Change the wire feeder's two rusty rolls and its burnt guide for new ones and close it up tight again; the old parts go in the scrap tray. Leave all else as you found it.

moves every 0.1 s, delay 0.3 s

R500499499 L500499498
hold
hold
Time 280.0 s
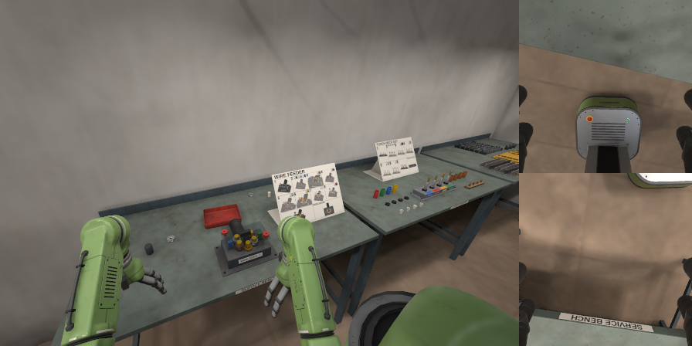C527 R519657352501600500418500442126t518426647i518574647m482574647r482426647e528622280 L404650343500600500582500557126t518574647i518426647m482426647r482574647e427613274 E465526

hold
R500499498
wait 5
R500497499 L500497498
R500491499e500493501 L500491498e499492501
R500484498e500485501 L500484499e499485501
R500477498e500480501 L500477498e499479501
R500475498e500479501 L500474498e499476501
R500475499e500479501 L500475498e499476501
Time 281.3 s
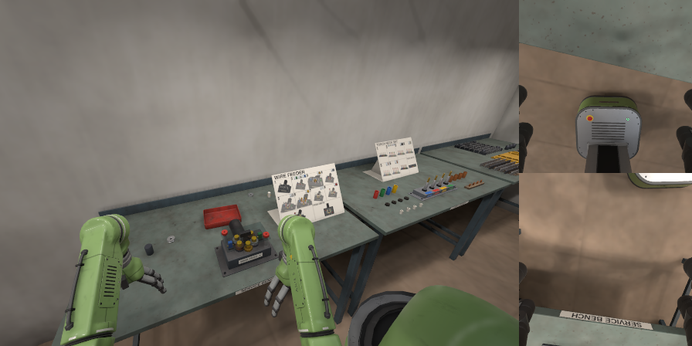C527 R519656352501600500418500442126t518426647i518574647m482574647r482426647e528622280 L404649343500600500582500557126t518574647i518426647m482426647r482574647e427613274 E465526

R500477498e500479501 L500477498e500477500
R500477499e500479501 L500477498e500478500
R500476499e500479501 L500476498e499477501
R500476498e500479501 L500477498e500477501
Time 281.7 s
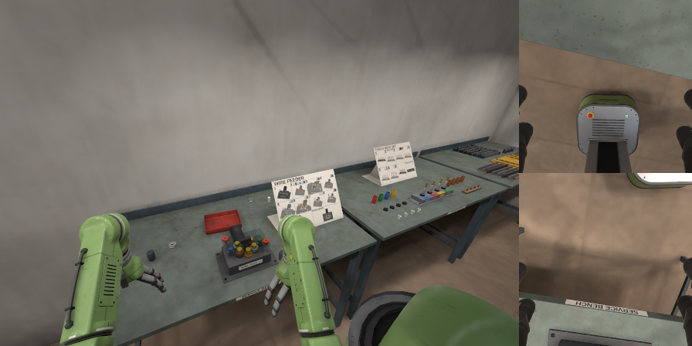C527 R519655352501600500418501442126t518426647i518574647m482574647r482426647e528622280 L404648343500600500582500557126t518574647i518426647m482426647r482574647e427613274 E465526

R500477498e500479501 L500477498e500477500
R499480498e500479501 L500480498e500480500
R499486498e500485501 L500486498e500485500
R500493499
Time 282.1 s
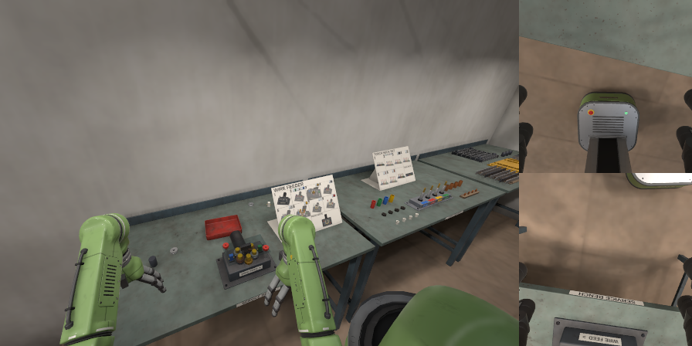C527 R519655351501600500418501442126t518426647i518574647m482574647r482426647e528622280 L404649343500600500582500557126t518574647i518426647m482426647r482574647e427613274 E465526

hold
R500499499
hold
L500498498
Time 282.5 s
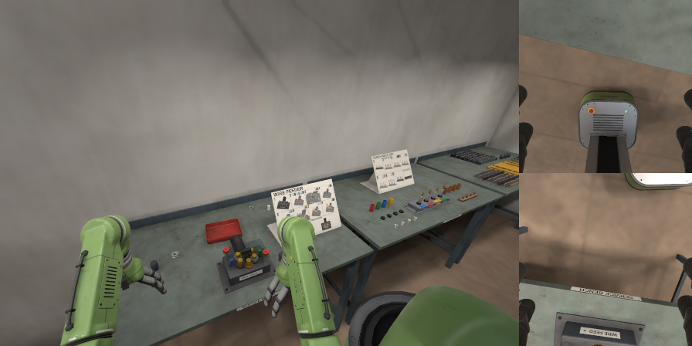C527 R519657352501600500418500442126t518426647i518574647m482574647r482426647e528621280 L404650343500600500582500557126t518574647i518426647m482426647r482574647e427613274 E465526

R499499498t500503500i500498500m500498500r500502500 L500498496
R494500498t500508500i500492500m500492500r500508500 L496500489
R488502498t500512500i500488500m500488500r500512500 L492502481
R479505498t500510500i500489500m500489500r500511500 L487505470e497503476
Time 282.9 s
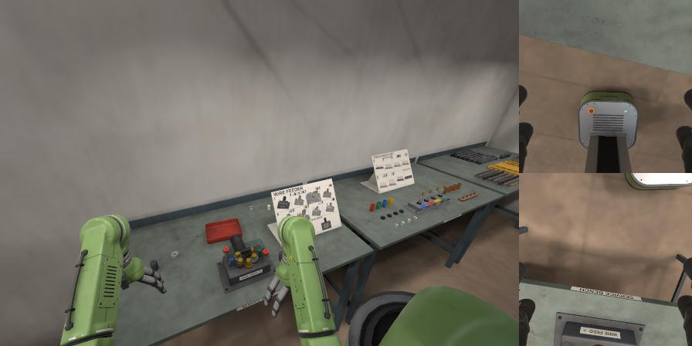C527 R519656351501600500418500442126t518426647i518574647m482574647r482426647e528621280 L404649343500600500582500557126t518574647i518426647m482426647r482574647e427613274 E465526

R472507498t500508500i500489500m500489500r500511500 L483507462e497501468
R470507497t500505500i500489500m500489500r500511500 L480507458e498500466
R471508495t500505500i500489500m500489500r500511500 L480508457e498500467
R473505491t500506500i500489500m500489500r500511500 L480506457e499497467
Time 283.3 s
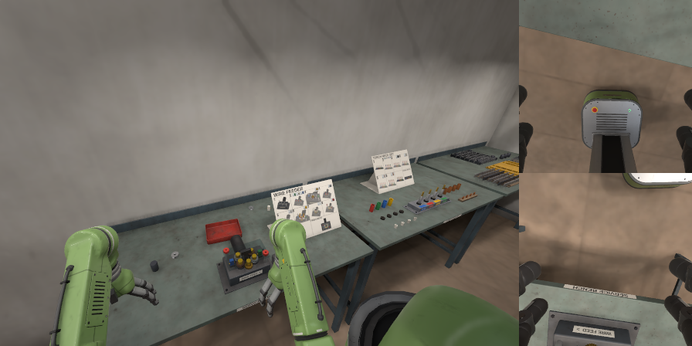C527 R512660351501600499418501442105t518439647i518560647m482560647r482439647e527625280 L400653333500600501582500557126t518574647i518426647m482426647r482574647e427617267 E465526

R475503486t500507500i500489500m500489500r500511500 L480506457e500495468
R478503480t500508500i500489500m500489500r500511500 L480506458e500494470
R482503477t500509500i500489500m500489500r500511500 L480506459
R483502476t500509500i500490500m500490500r500510500 L479507458
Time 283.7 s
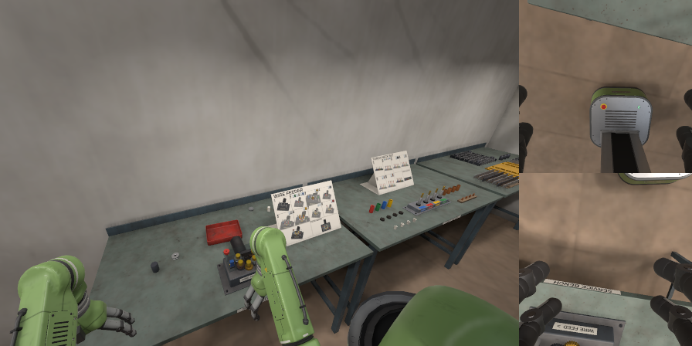C527 R500664349501600500418501442084t518447647i518547647m482547647r482453647e524629281 L392657316500600501582500557126t518574647i518426647m482426647r482574647e427618252 E465526

R482502476t500509500i500495500m500495500r500505500 L480507458
R482501475t500509500i500496500m500496500r500504500 L480507458
R483501475t500503500i500494499m500494499r500506499 L480506458
R482501475t500515497i500476493m500476493r500524493 L480506458e501508481
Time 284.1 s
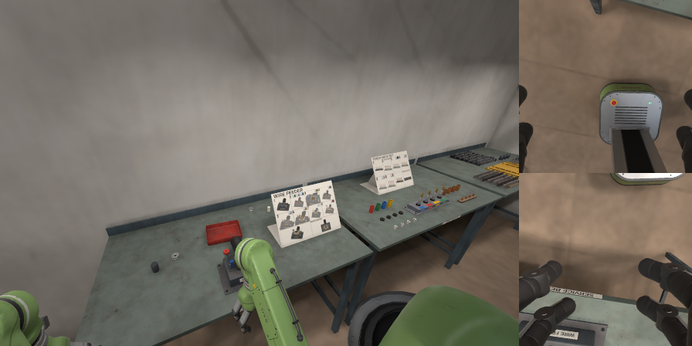C527 R492666340501600500418501442061t518458647i518534647m482534647r482465647e524631277 L383660298500600501582500557126t518574647i518426647m482426647r482574647e427618239 E465526

R482501477t500505500i500500499m500500499r500500499 L481506460
R486501481t500502500i500506501m500506501r500494501 L484505467
R490501486i500512503m500512503r500488503 L489503476
R495501492 L495502487
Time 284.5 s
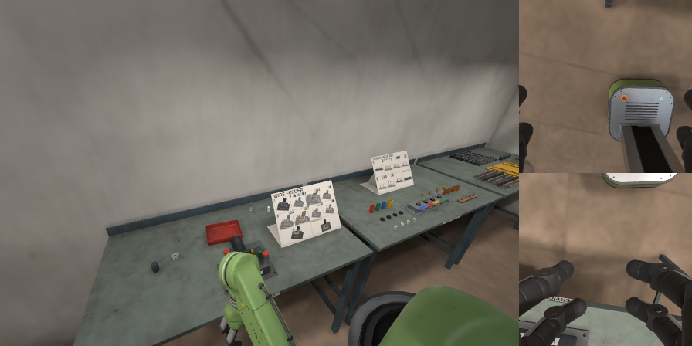C527 R484666329501600500418501442034t518470646i518520644m482520644r482480644e525631272 L374662280500600501582500557126t518574647i518426647m482426647r482574647e428620230 E465526

L499500496
hold
hold
hold
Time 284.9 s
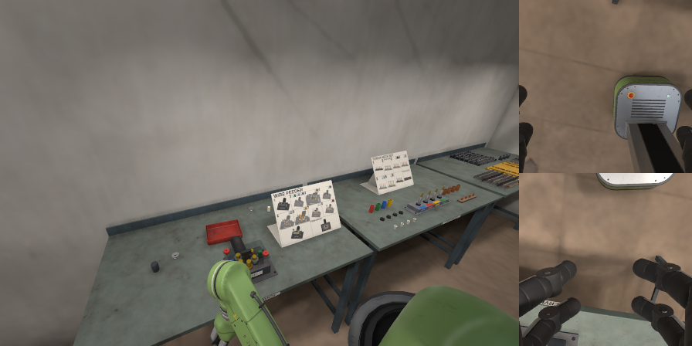C527 R480666325501600500418501442047t518469647i518531647m482531647r482469647e526632270 L370664272500600501582500557126t518574647i518426647m482426647r482574647e428621226 E465526

hold
R501499498 L501499499
L502498499
R501499499
L501499499
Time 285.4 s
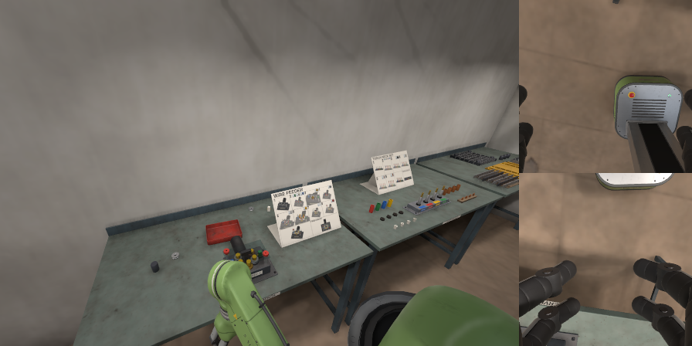C527 R480666325501600500418501442047t518468647i518531647m482531647r482469647e526631270 L370664272500600500582500557126t518574647i518426647m482426647r482574647e428621225 E465526

hold
hold
B502499499
B507496498
B514492496
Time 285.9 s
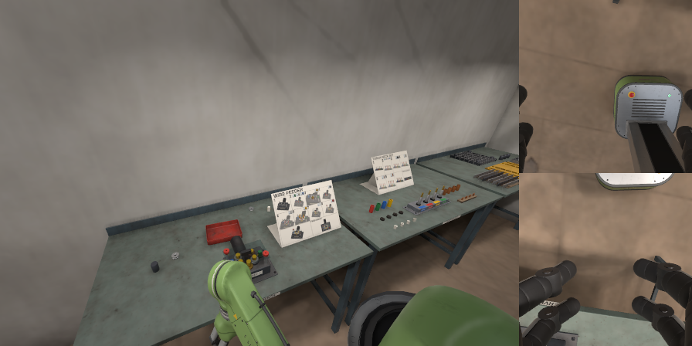C527 R480666325501600500418501442047t518468647i518531647m482531647r482469647e526631270 L370663272500600500582500557126t518574647i518426647m482426647r482574647e428621225 E465526

L501500502500500500500 B522488493
B529484491
B536481489
B542478487
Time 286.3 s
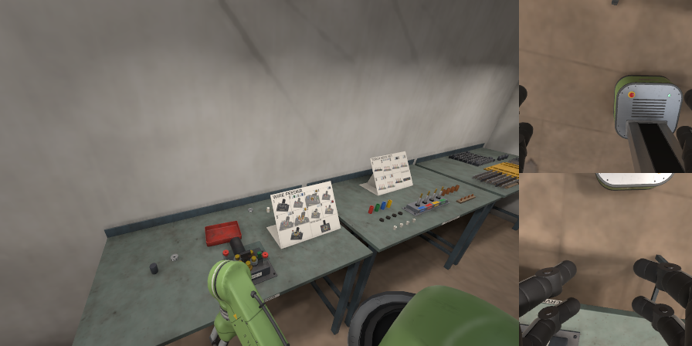C526 R480666325501600500418501442047t518468647i518531647m482531647r482469647e526631272 L370663273500600501582500557126t518574647i518426647m482426647r482574647e428621228 E465526

B547475486
B550472485
B553470484
B555469483
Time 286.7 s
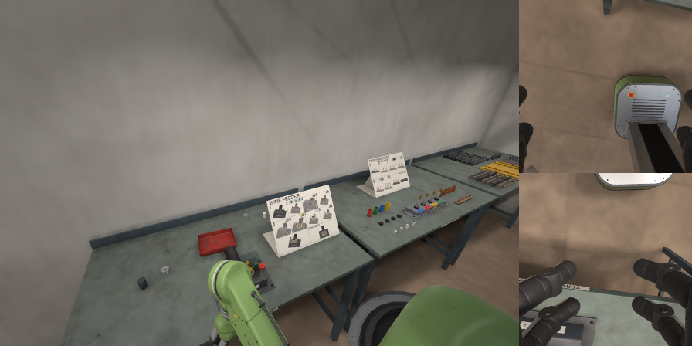C526 R480666325501600500418501442047t518468647i518531647m482531647r482469647e526631271 L370663272500600501582500557126t518574647i518426647m482426647r482574647e428621226 E465526

B556469482
B557469482
B556469483
B554470484
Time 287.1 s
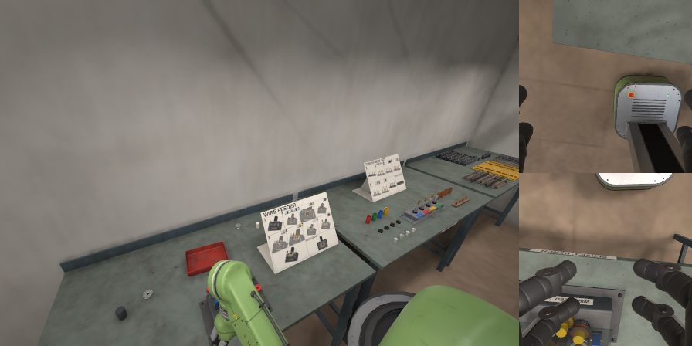C526 R480666325501600500418501442047t518468647i518531647m482531647r482469647e526631270 L370664272500600501582500557126t518574647i518426647m482426647r482574647e428621226 E465526

B550472484
B546475485
B542478487
B536480489
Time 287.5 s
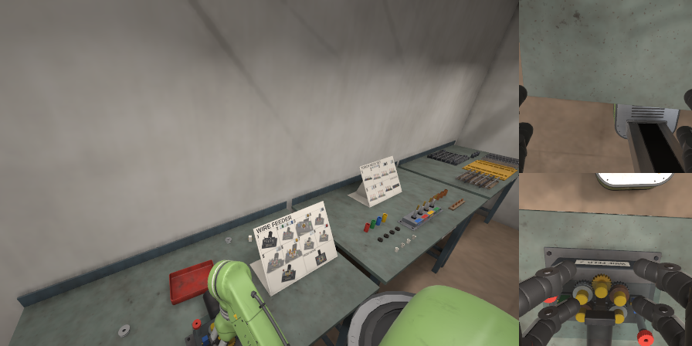C527 R480666324501600500418501442047t518468647i518531647m482531647r482469647e527631269 L370664272500600500582500557126t518574647i518426647m482426647r482574647e429621224 E465526

B530483491
R501499497 B523488493
B516492495
B508496498
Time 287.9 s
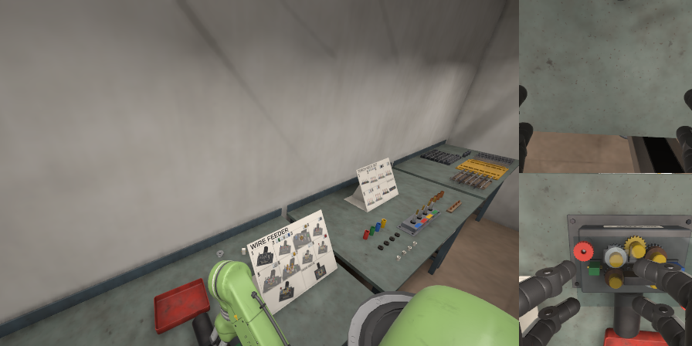C527 R480666324501600500418500442047t518468647i518531647m482531647r482469647e527631268 L370663271500600500582500557126t518574647i518426647m482426647r482574647e429621224 E465526

hold
hold
hold
hold
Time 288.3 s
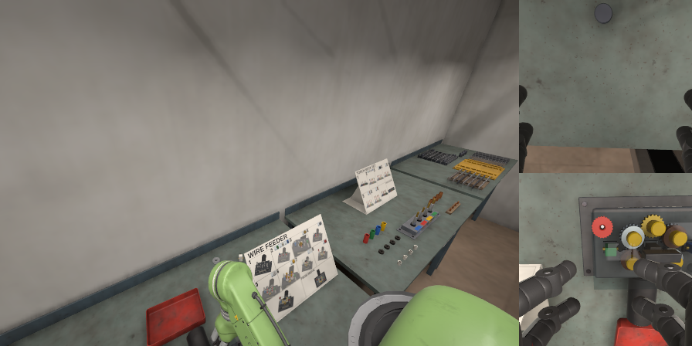C527 R480666323501600499418500442047t518468647i518531647m482531647r482469647e527631267 L370663271500600500582500557126t518574647i518426647m482426647r482574647e429620223 E465526

hold
hold
hold
hold
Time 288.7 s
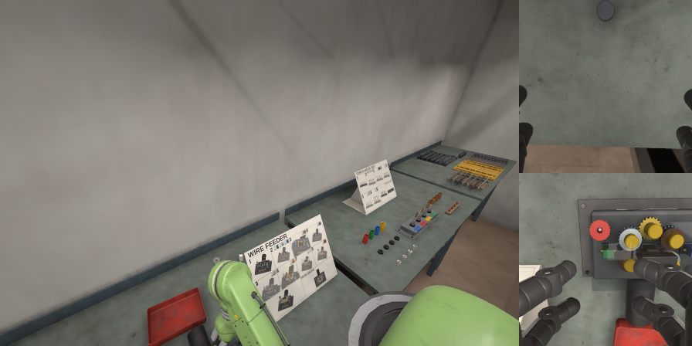C526 R480666325501600500418501442047t518468647i518531647m482531647r482469647e526631271 L370663272500600501582500557126t518574647i518426647m482426647r482574647e428621226 E465526

hold
E503503
E518521
E543551
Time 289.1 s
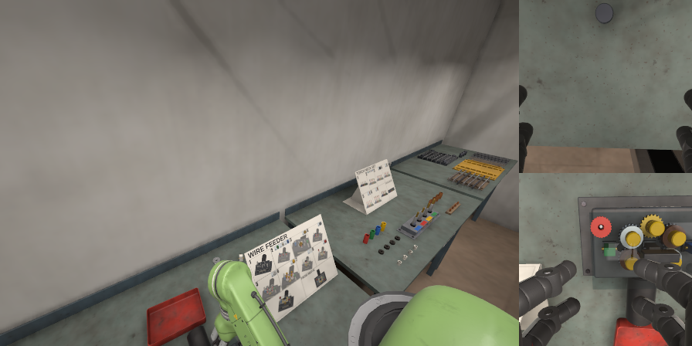C527 R480666324501600500418501442047t518468647i518531647m482531647r482469647e526631269 L370663272500600500582500557126t518574647i518426647m482426647r482574647e428621225 E465526

E570583
E585601
E584599
E564576
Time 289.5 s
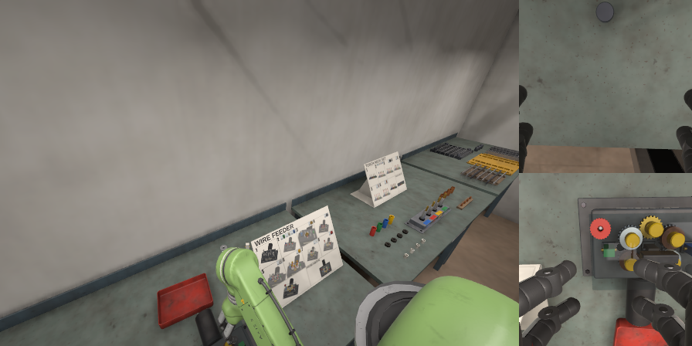C531 R486664326501600500415501448047t518468647i518531647m482531647r482469647e529630268 L373662280500600501586500552126t518574647i518426647m482426647r482574647e428619230 E469531

hold
hold
hold
hold
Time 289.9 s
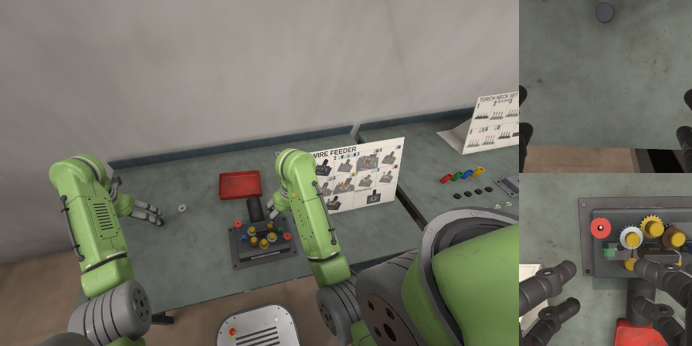C554 R520656327501600499402501479047t518468647i518531647m482531647r482469647e541621258 L398653322500600500598500520126t518574647i518426647m482426647r482574647e433611256 E489554

hold
hold
hold
R501504494t500505500i500495500m500495500r500505500
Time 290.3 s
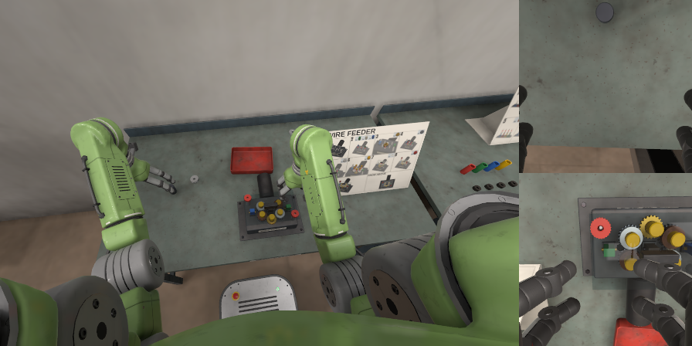C558 R525655327501600499401501485047t518468647i518531647m482531647r482469647e542620257 L403652329500600500599500515126t518574647i518426647m482426647r482574647e434609261 E492558

R502510489e503503488
R505517484t500505500i500495500m500495500r500505500
R506522480500501500500t500504499i500495499m500495499r500505499e505510477
R506524480t500513496i500481494m500481494r500519494
R504524484t500503499i500495499m500495499r500505499
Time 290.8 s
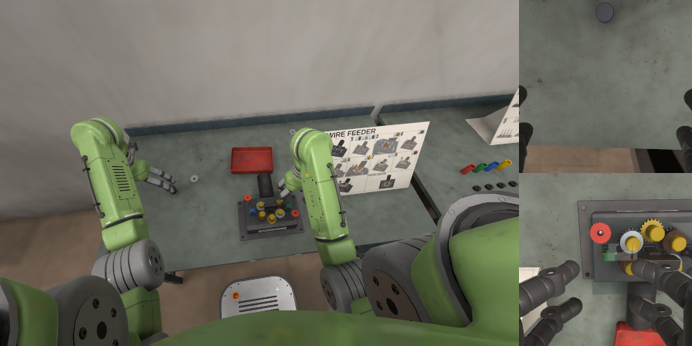C558 R525657324501600499401501485040t518472647i518528647m482528647r482472647e543621254 L403652329500600500599500515126t518574647i518426647m482426647r482574647e435609261 E492558

R502521492t500509498i500487496m500487496r500513496
R501516498t500494502i500509503m500509503r500491503
R501508500t500494502
hold
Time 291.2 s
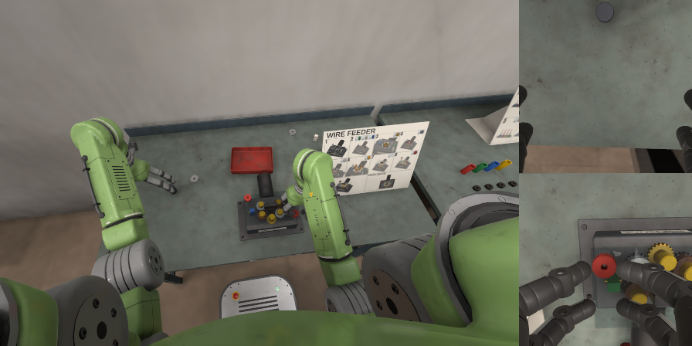C558 R528667317501600499401501486018t518482644i518516644m482516644r482484644e545626246 L403652329500600501599500515126t518574647i518426647m482426647r482574647e434609261 E492558

hold
hold
hold
hold
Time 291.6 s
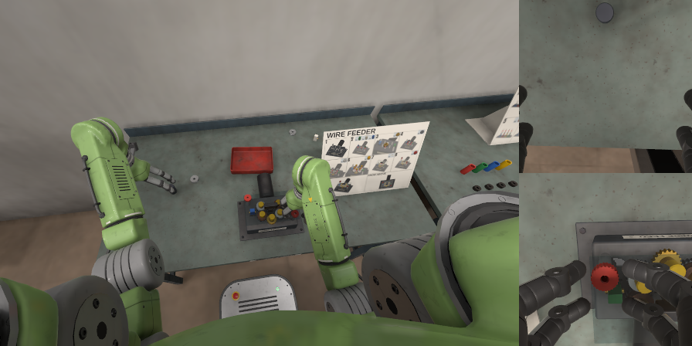C558 R528671317501600499401501486031t518476646i518523646m482523646r482477646e545629245 L403652329500600500599500515126t518574647i518426647m482426647r482574647e434609261 E492558

hold
R500502500
R500505500
R500506500
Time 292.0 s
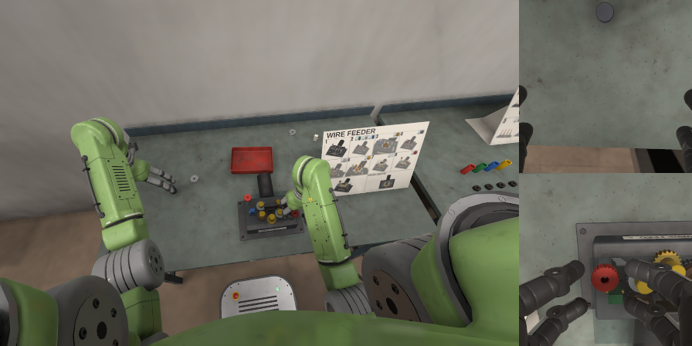C558 R528671317501600499401501486033t518476646i518524646m482524646r482476646e545629245 L403652329500600501599500515126t518574647i518426647m482426647r482574647e434609261 E492558

R501505499
R501505499
R501505499
R500505499
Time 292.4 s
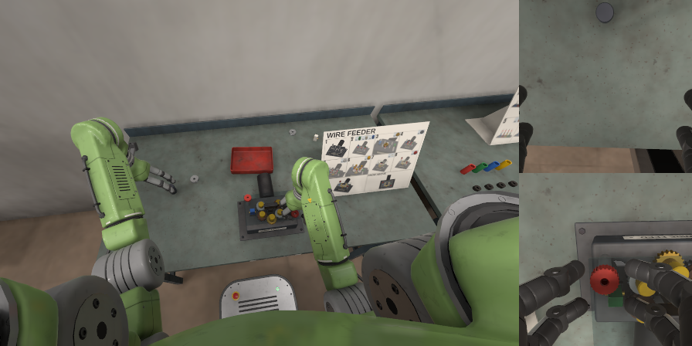C558 R528673317501600499401501486033t518476646i518524646m482524646r482476646e545629245 L403652329500600500599500515126t518574647i518426647m482426647r482574647e434609261 E492558

R500505499
R501504500
R501502500
R500501499
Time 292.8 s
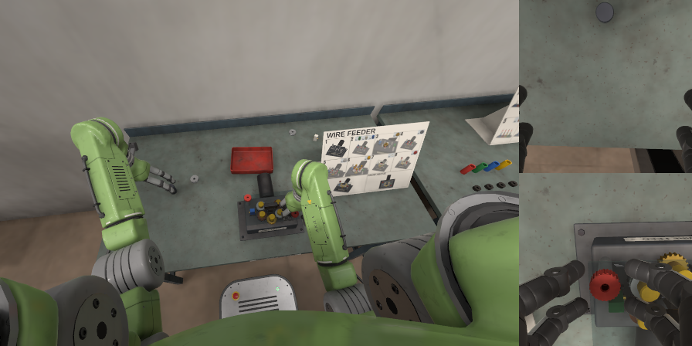C558 R528676317501600499401501486033t518476646i518524646m482524646r482476646e545631244 L403652329500600501599500515126t518574647i518426647m482426647r482574647e434609261 E492558

hold
hold
Rt500502500i500498500m500498500r500502500
Rt500505500i500495500m500495500r500505500
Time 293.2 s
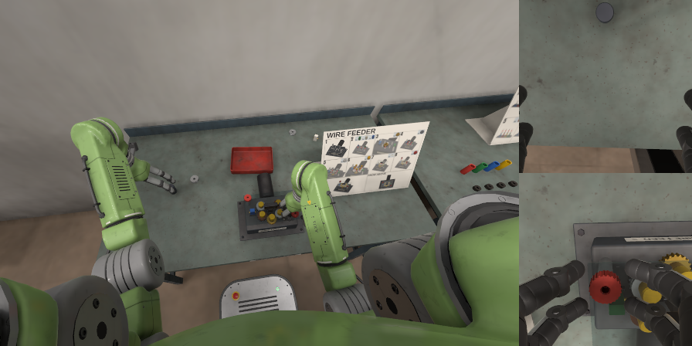C558 R528677317501600499401501486033t518476646i518524646m482524646r482476646e545631244 L403652329500600501599500515126t518574647i518426647m482426647r482574647e434609261 E492558

hold
Rt500504500i500495500m500495500r500505500
Rt500504500i500495500m500495500r500505500
Rt500504500i500495500m500495500r500505500
Rt500504500i500495500m500495500r500505500
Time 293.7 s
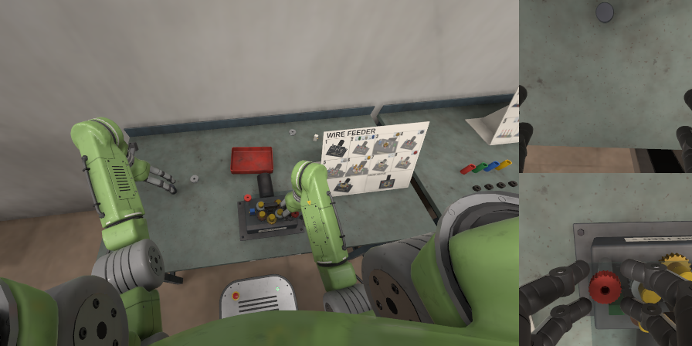C558 R528677317501600499401501486024t518480646i518520646m482520646r482480646e545631244 L403652329500600500599500515126t518574647i518426647m482426647r482574647e434609261 E492558

Rt500504500i500495500m500495500r500505500
Rt500504500i500495500m500495500r500505500
Rt500504500i500495500m500495500r500505500
Rt500504500i500495500m500495500r500505500
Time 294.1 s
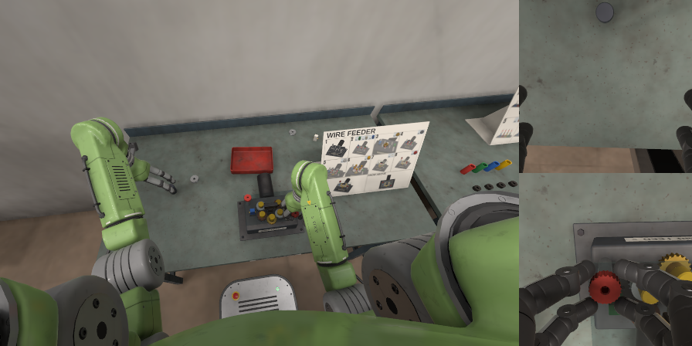C558 R528677317501600499401501486013t518485646i518514647m482514647r482486646e545631244 L403652329500600501599500515126t518574647i518426647m482426647r482574647e434609261 E492558

Rt500504500i500495500m500495500r500505500
Rt500505500i500494500m500495500r500505500
Rt500505500
Rt500502499i500496498r500503499
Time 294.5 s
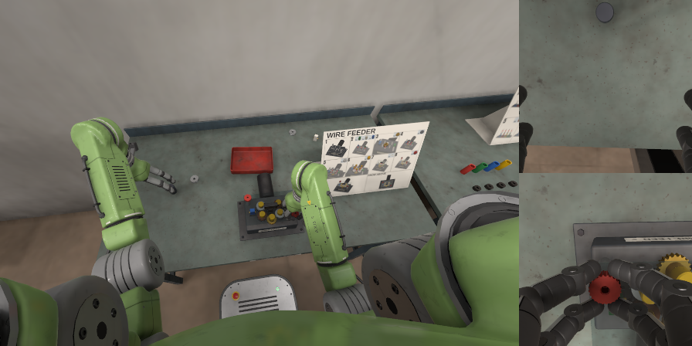C558 R528677317501600499401501486004t518490647i518510647m482509647r482491647e545631244 L403652329500600501599500515126t518574647i518426647m482426647r482574647e434609261 E492558

Rt500507497i500489495m500490496r500510496
Rt500511495i500483492m500484492r500516492
Rt500513494i500480490m500481490r500519490
hold
Rt499508495i500485492m500486492r500515492
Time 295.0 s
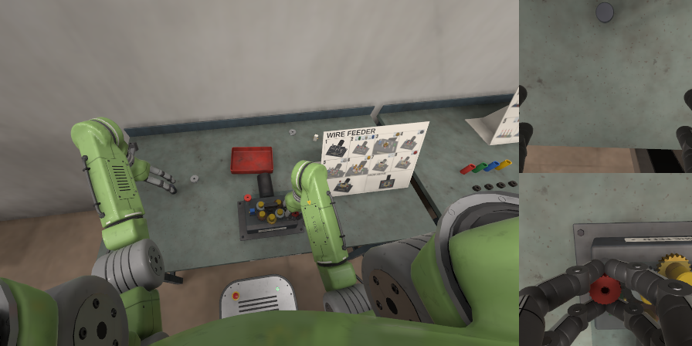C558 R528677317501600499401501486000t519493647i518507647m482506647r482494647e545631245 L403652329500600501599500515126t518574647i518426647m482426647r482574647e434609261 E492558

Rt499497499i500499497m500499497r500501497
Rt499484501i500514500m500515500r500486500
Rt500481501i500520500m500520500r500480500
Rt500482501i500520501m500518501r500482501
Rt500492500i500512501
Rt500498500i500504500
